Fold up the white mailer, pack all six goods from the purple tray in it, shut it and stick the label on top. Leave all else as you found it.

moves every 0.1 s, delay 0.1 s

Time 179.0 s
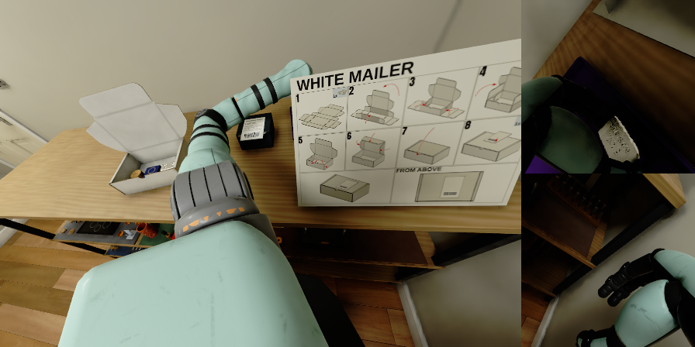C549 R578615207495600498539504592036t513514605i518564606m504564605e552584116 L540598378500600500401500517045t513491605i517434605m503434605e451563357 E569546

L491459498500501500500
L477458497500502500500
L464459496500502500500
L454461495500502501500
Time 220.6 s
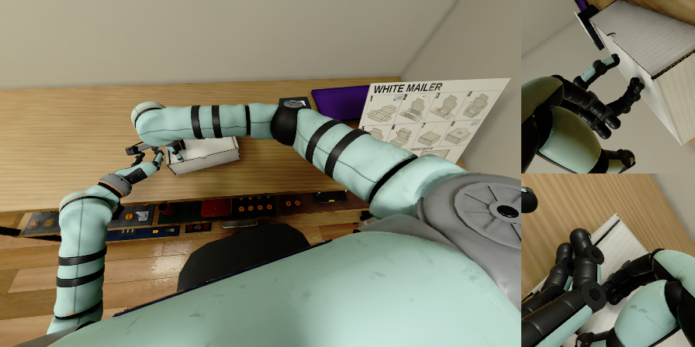C562 R440615334506599484467517593039t513513604i518566605m503566605e520568322 L422605326470530591405501469025t512479604i517442605m503442605e413615212 E483558

R530482504513472498500i500496500 L491489509478499492500
R537488505515466497500t500508499i500494499m500497499 L491489509478499492500e467476535
R541490505516463496500t500500501i500499500m500499500 L490489510478498492500e470473535
R541491505517462496500t500505499i500496499m500497499 L490489510479498491500
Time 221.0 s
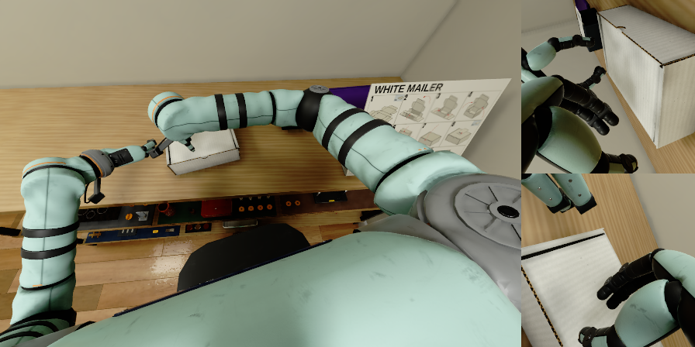C562 R451606336511599505436503576028t513519604i518559605m503561605e536565329 L418602330475561575406502467032t512483604i517438605m503438605e399606227 E483558

R541491506517462496500t500498501i500502501m500500501 L490490510479499491500
R541492506516462496500 L492491511479500490500
R542492506516463495500m500501500 L496492513480500489500
R543493507515464493500t500499500 L502493516483501488500
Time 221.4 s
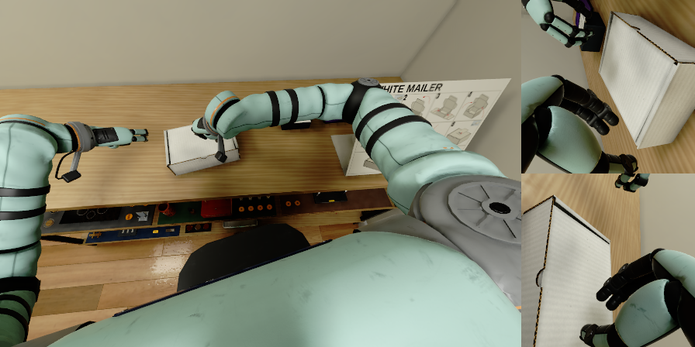C562 R468603340504593535404494528027t513520604i518559606m503560606e562562333 L413600334484585550407504464032t512483604i517438605m503438605e388592241 E483558

R542494507512466489500 L507494518485502486500
R542496508510470484500 L512495520486503484500
R542498508509473478500 L516497522488504483500
R542500508507478472500 L520499524490504481500
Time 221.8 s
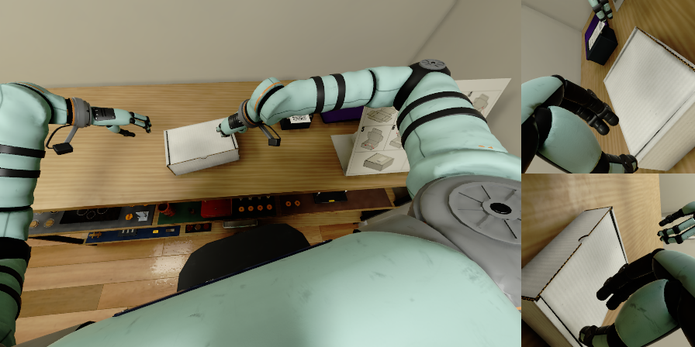C562 R486601344496585553403510477028t513519605i518560606m503560605e582550330 L416598341506596527408515465032t512483604i517438605m503438605e387583256 E483558

R541502509506482467500 L523500525491503480500
R542504509505484463500 L524500526491503480500
R542504508505485461500 L523500524492503481500
R542505508506486461500 L515500514496502489500
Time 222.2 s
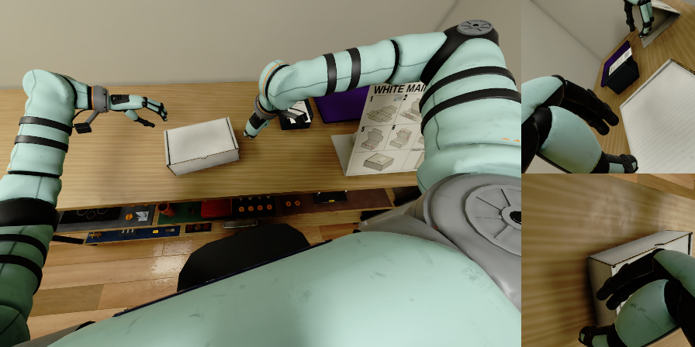C562 R505602348517576563430554454028t513519605i518560606m503560605e583537330 L426598352536593511414538466032t512483604i517438605m503438605e397579272 E483558

R542506509508487462500
R538509510510490466500
R534513512512492471500
R530518516514494479500 L500499498500500500500
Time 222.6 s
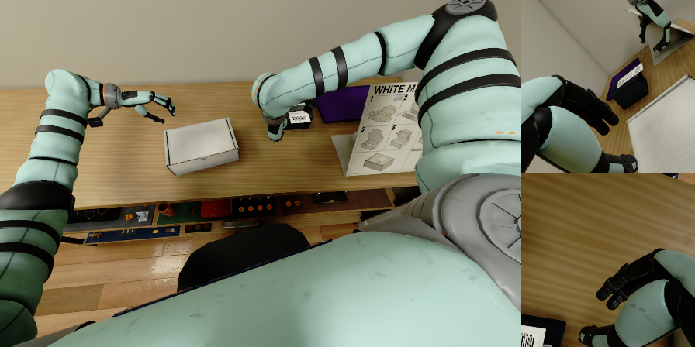C562 R524605353539552576478585453028t513519605i518560606m503560605e575532332 L430598356545589506417545466032t512483604i517438605m503438605e401578277 E483558

R526522520517497486500
R521528523520499492500
R516529523520499497500
R509517514513499500500
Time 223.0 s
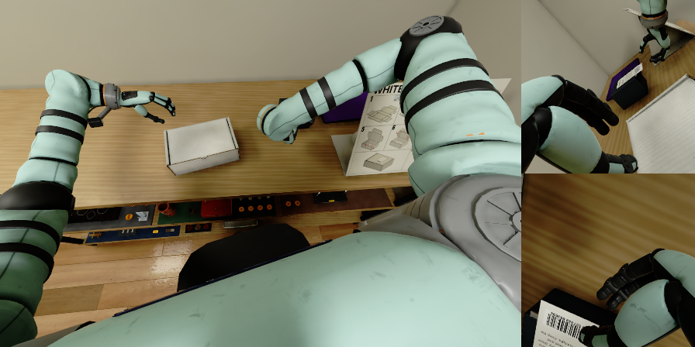C562 R535614363544522587501597475028t513519605i518560606m503560605e572539334 L430599356545589506417545466032t512483604i517438605m503438605e401578277 E483558

R503504503
hold
hold
hold
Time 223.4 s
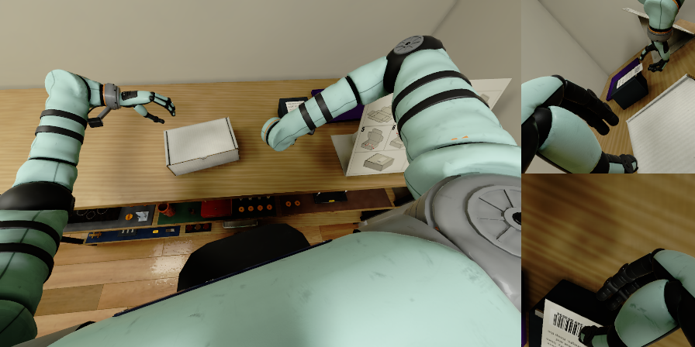C562 R538619367543512590502599486028t513519605i518560606m503560605e572544334 L430599356545589506417545466032t512483604i517438605m503438605e401578277 E483558

hold
hold
R500500500
hold
hold
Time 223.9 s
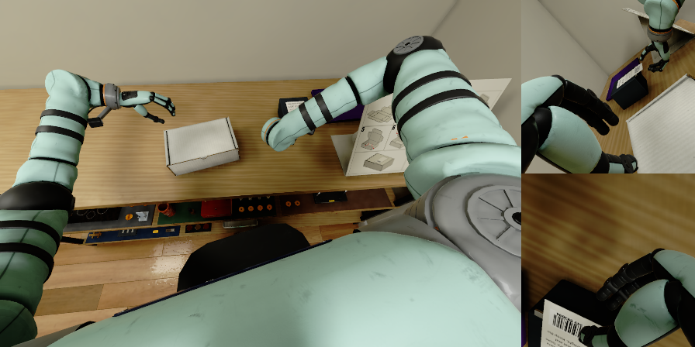C562 R537619367543512590502599486028t513519605i518560606m503560605e572544334 L430599356545589506417545466032t512483604i517438605m503438605e401578277 E483558

hold
R505499505503500500500
R509501512505500500500
R509501514504500500500 L501498499
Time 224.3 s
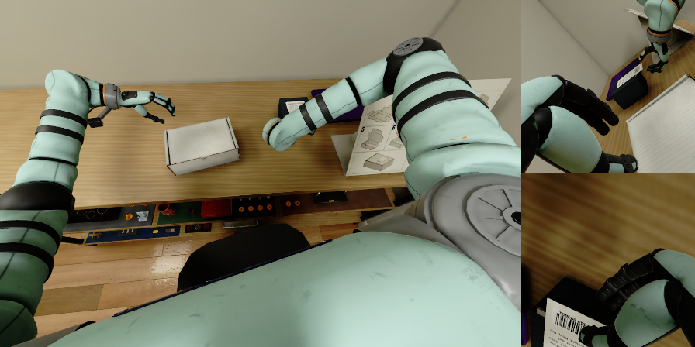C562 R539619369543510590502599489028t513519605i518560606m503560605e572545334 L430599356545589506417545466032t512483604i517438605m503438605e401578277 E483558

R508500513
R507499511501500501500
R506498509
R504498505
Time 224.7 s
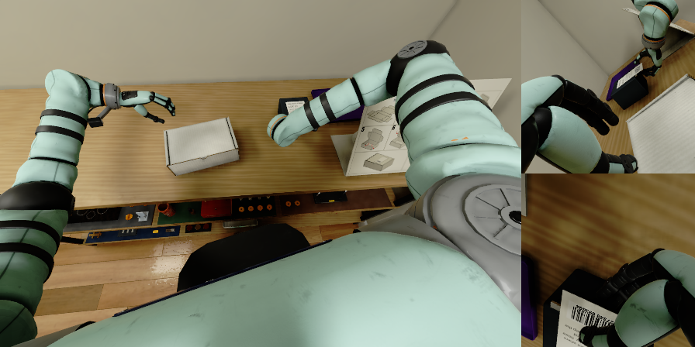C562 R542620375543507590501600492028t513519605i518560606m503560605e574545333 L430599356545589506417545466032t512483604i517438605m503438605e401578277 E483558

hold
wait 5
R500498498
hold
hold
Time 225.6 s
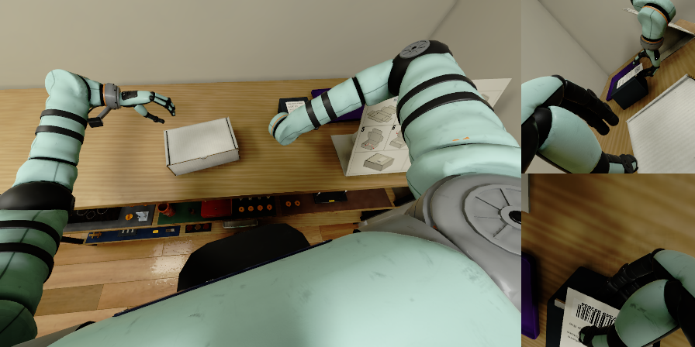C562 R543620376543507590501600492028t513519605i518560606m503560605e575545333 L430599356545589506417545466032t512483604i517438605m503438605e401578277 E483558

Rt500503500i500495499m500498500
Rt500505500i500493499m500496500
Rt500505500i500494500m500496500
Rt500505500i500496500m500496500
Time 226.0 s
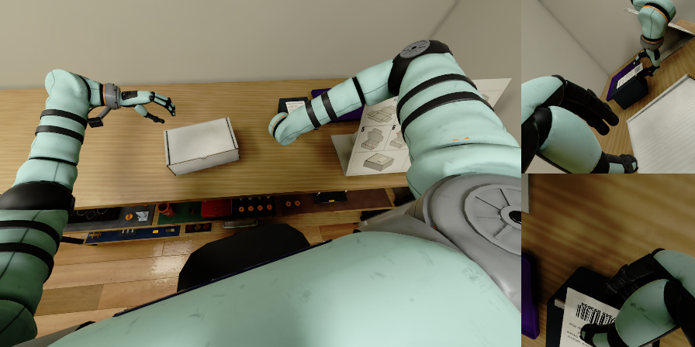C562 R543620376543507590501600492021t513522605i518555605m503557605e575545333 L430599356545589506417545466032t512483604i517438605m503438605e401578277 E483558

Rt500504500i500496500m500496500
Rt500504500i500495500m500496500
Rt500504500i500495500m500496500
Rt500505500i500495500m500496500
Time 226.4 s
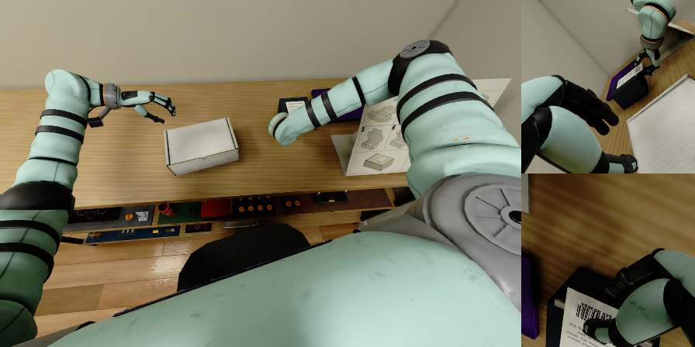C562 R543620376543507590501600492012t513527605i518550605m503553605e575545333 L430599356545589506417545466032t512483604i517438605m503438605e401578277 E483558

Rt500505500i500495500m500496500
Rt500505500i500495500m500496500
Rt500505500i500495500m500495500
Rt500505500m500495500
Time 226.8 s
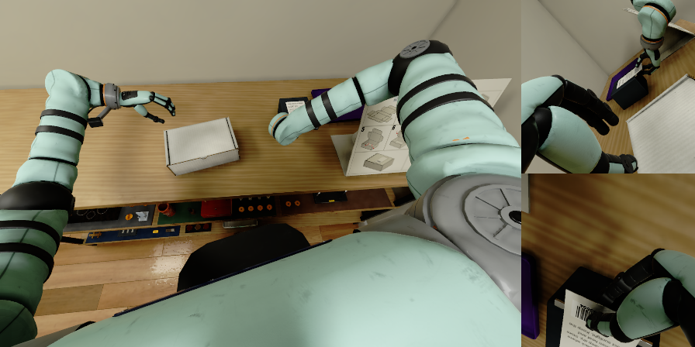C562 R543620376543507590501600492001t513532605i518545606m503548605e575545333 L430599356545589506417545466032t512483604i517438605m503438605e401578277 E483558

Rt500500499m500495500
Rt500504499i500496499m500500499
Rt500508497i499493498m500500499
R500498500t501512496i499492497m500499499
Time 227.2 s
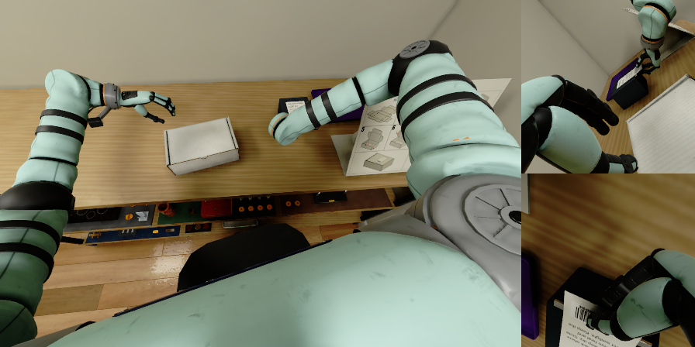C562 R543620375543507590501600491000t513532605i518543606m503545605e575545333 L430599356545589506417545466032t512483604i517438605m503438605e401578277 E483558

R500498499t501513496i499492497m500498499
R500495495499500499500t501508497i500494498
R501491490497500499500
R502487485496500500500t501507497i499492497m501495498
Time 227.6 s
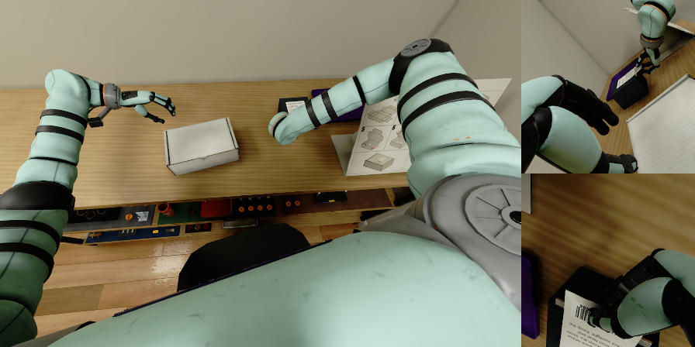C562 R543619374543508590502599490000t513535604i518543606m503546605e575545332 L430599356545589506417545466032t512483604i517438605m503438605e401578276 E483558

R502483484497500500500t501508497m500499499
R502479483497500499500t501510497
R500475482t501511496i499493497
R493476481498500500500t502511496m500498499
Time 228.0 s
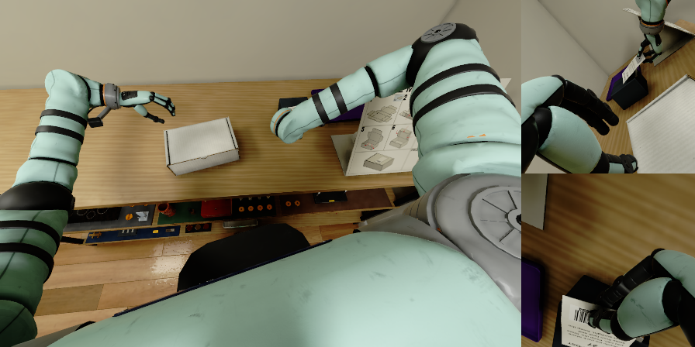C562 R543611368542513590502599485000t513534604i518542605m503546605e578539332 L430598356545589506417545466032t512483604i517438605m503438605e401578277 E483558

R483479479498499500500
R469484476498497499500
R456489473499495499500
R446493473499494499500
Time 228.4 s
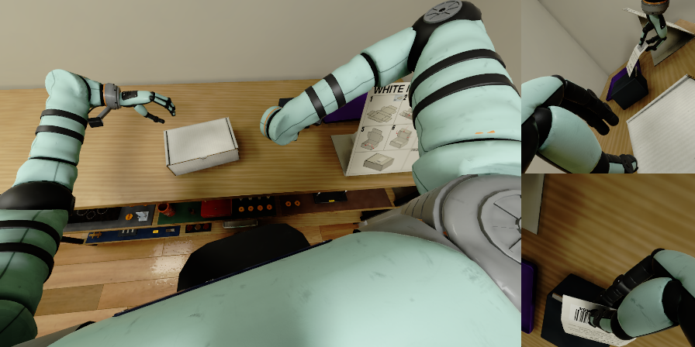C562 R533604358539515591503598482000t513535604i518542605m503546605e573533333 L430599356545589506417545466032t512483604i517438605m503438605e401578277 E483558

R441495474498494499500t502508497
R440497477498495499500t502509497
R439497481498496499500t502510496
R437497485497497499500
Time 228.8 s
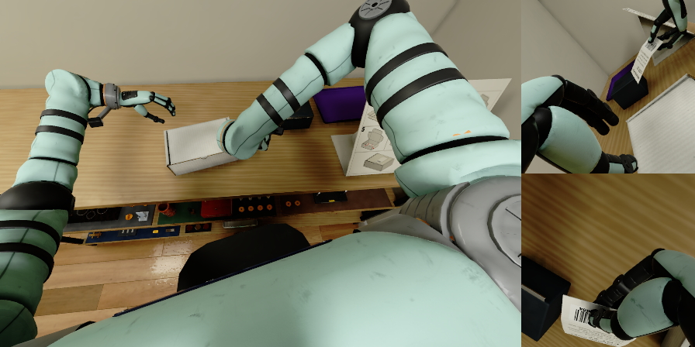C562 R507602348532517593507598480000t513535604i518542605m503546605e548532334 L430599356545589506417545466032t512483604i517438605m503438605e402578277 E483558

R437498489496498500500
R436498493496498500500
R435498496496499500500
R435498498496499500500
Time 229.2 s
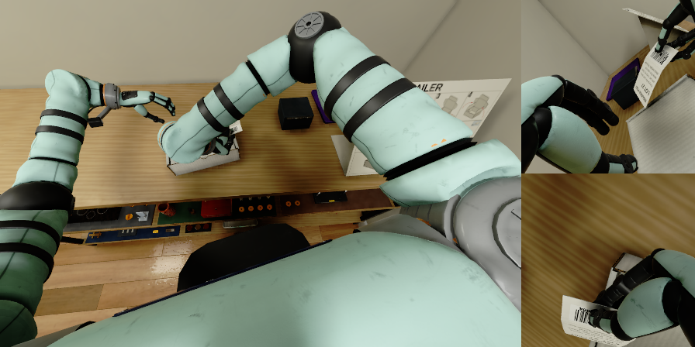C562 R478602343530521593509596475000t513535604i518542605m503546605e524535328 L430599356545589506417545466032t512483604i517438605m503438605e402578277 E483558

R440498498497499499500
R464498498498498500500
hold
R502498501
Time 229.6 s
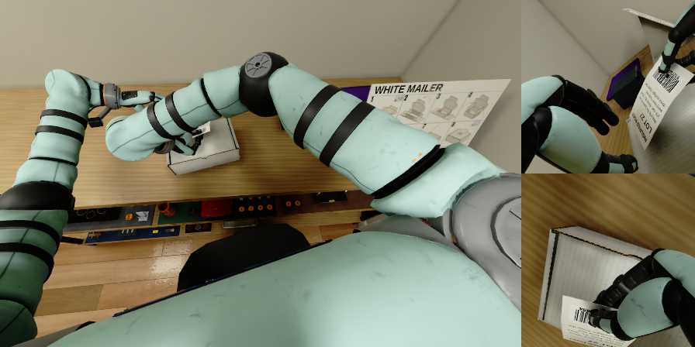C562 R457602342530525592510595470000t513535604i518542605m503546605e506543316 L431599356546589506417545466032t512483604i517438605m503438605e402578277 E483558

Rt502507498i500494498m500498500
R502499501500500501500 L503498500
R501503501496501502500 L509499501501499499500
R502507501492501503500 L517499503502499498500
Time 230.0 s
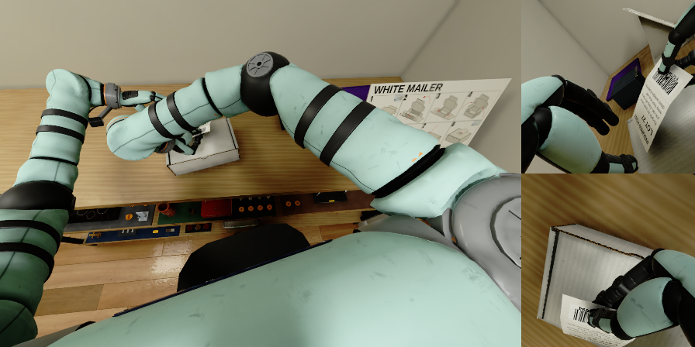C562 R457603343530527592509595470000t513534604i518542606m503546605e506543316 L431598356546589507417545466032t512483604i517438605m503438605e402578277 E483558

R504508502491501504500 L522499504503500498500
R504508502491502505500 L524499505502500498500
R503508502490502505500 L524500506502499498500
R503508502490501505500 L524501506502499498500
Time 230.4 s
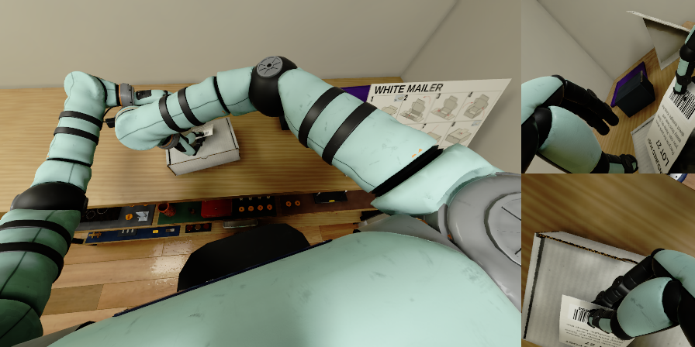C562 R458607344530541586502590456000t513534604i518542605m503546605e510546319 L441599359548587510419549467032t512483604i517438605m503438605e405580278 E483558

R503509502490502505500 L524502506
R503508502491502504500 L525503506501500499500
R503504501 L526503507
R502500499499500501500 L525503506
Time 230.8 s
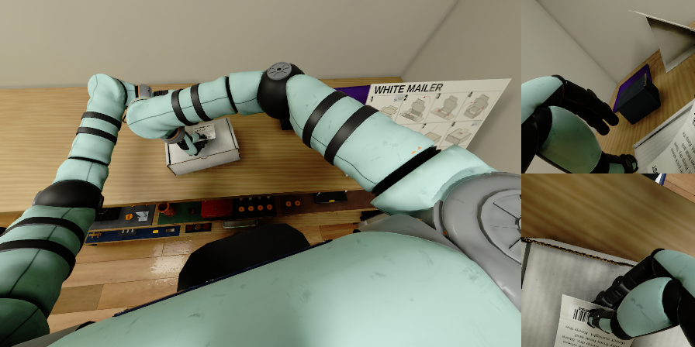C562 R458612345529554579496583444000t513534604i518542605m503546605e513549321 L451601362550586511420551467032t512483604i517438605m503438605e411582280 E483558

L516501503501500500500
L506499500
hold
hold
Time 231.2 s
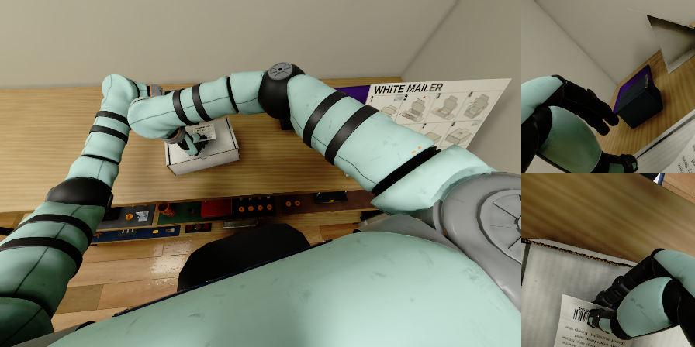C562 R458612344529555579496583444000t513534604i518542605m503546605e514550322 L456602364550585512420551468032t512483604i517438605m503438605e415583282 E483558

hold
hold
R502498500 L502498499
hold
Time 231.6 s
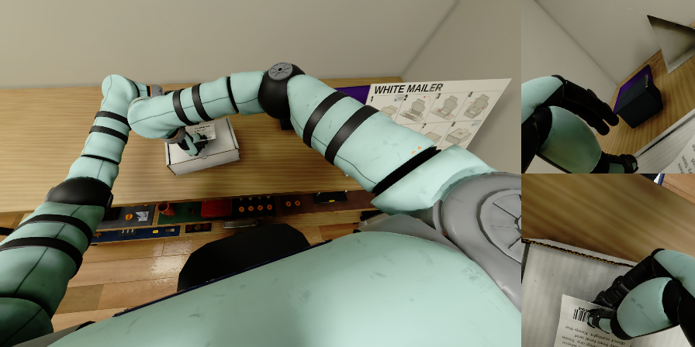C562 R458612344529555579496583444000t513534604i518542605m503546605e514550321 L456602364551585512421551468032t512483604i517438605m503438605e415583282 E483558

R502498499
hold
hold
L501511498
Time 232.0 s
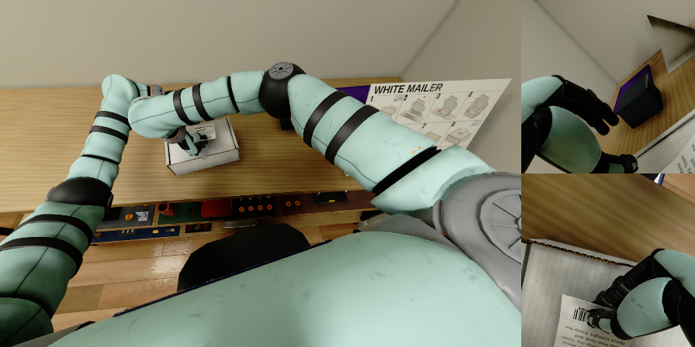C562 R458612345529555579496583444000t513534604i518542605m503546605e514550322 L456602364550585512421551468032t512483604i517438605m503438605e415583282 E483558

L502523498
L502525499
L501521499
L501516499
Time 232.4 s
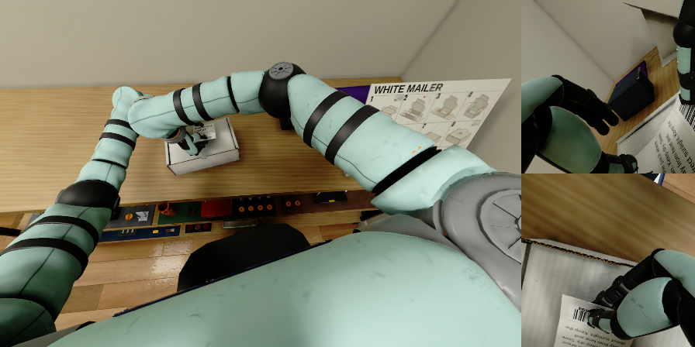C562 R458612345529555579496583444000t513534604i518542605m503546605e514550322 L457611364551585512421552468032t512483604i517438605m503438605e417585281 E483558

L502511499
L501505498
hold
L502502499t500504501
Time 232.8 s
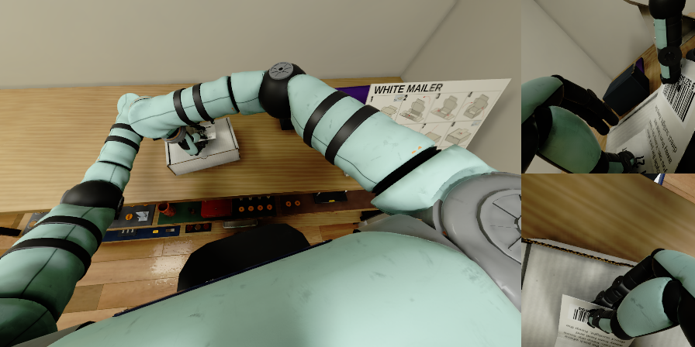C562 R458612345529555579496583444000t513534604i518542605m503546605e514550322 L456615364551585512421552468029t512479604i517438605m503438605e419586282 E483558

Lt501506501
hold
Rt502506498i499495498 Lt500507501
Rt501502500i500498500m500499500 Lt500508502
